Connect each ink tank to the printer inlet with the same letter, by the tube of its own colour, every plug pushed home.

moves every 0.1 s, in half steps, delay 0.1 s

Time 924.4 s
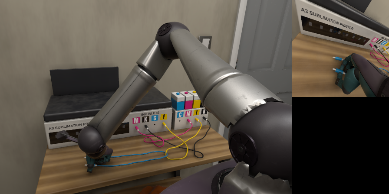C521 R455627398479598503514500599000t518535606i519556607m506543569r490540561l479539556e521512390

Rm500500497l500501498
R502486499m500500497r500501497l500501498
R502466499
R510436506500502500500m500501498r500501498l500501498e526454490
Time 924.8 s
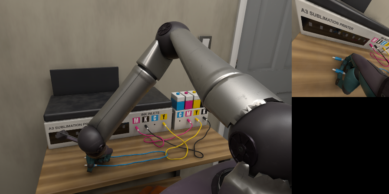C521 R455626398479598503514500599000t518535606i519556607m506543565r490540558l479540553e521512390

R522408518500508500500e544432484
R540400535500516500500e561424482
R561410555500524500500m500501499r500501499l500501499e568430482
R581430569500532500500e572444485
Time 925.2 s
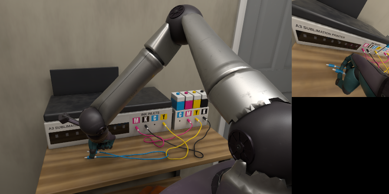C521 R459612402479598504519500598000t518535606i519556607m506544564r490541557l478541551e527502388

R593450578499538498500e568460489
R598466575499542498500r499502499
R598478571499544498500
R597488565499546498500
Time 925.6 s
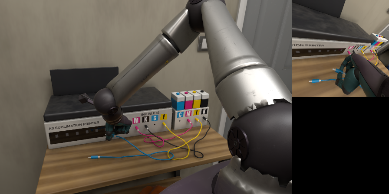C521 R474603415481598508540501592001t518535606i519556607m506545563r490543556l478542551e538494385

R595496559499548498500
R591502552499548498500
R589506548499548498500e529512507
R587510545499548498500e528516509
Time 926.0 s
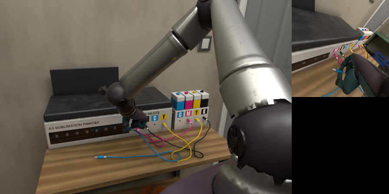C521 R489603425484598512564501577001t518535606i519556607m506545563r490543555l478542551e545492385

R586512543498546497500e527518510
R586512543498546497500e523518512
R586512543498546497500
R584514542499546498500
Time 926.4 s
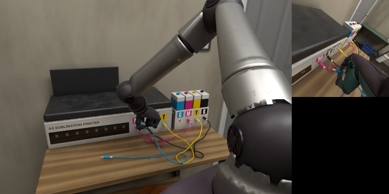C521 R504605433489598515582501557001t518535606i519556607m506545563r490543555l478542551e550495386

R578518541499544498500
R563526542499538498500
R543538547499528498500
R518544545500516500500
